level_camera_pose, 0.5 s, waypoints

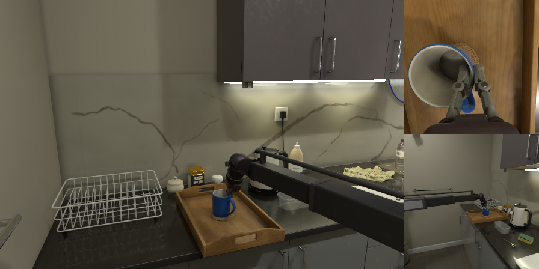R 112 484 1067, -13 89 44, 96 1 27, 5. Camera 582, 0 20 98, 100 1 0
R528621517487589544596501527005

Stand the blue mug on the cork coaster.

R528621517487589544596501527027
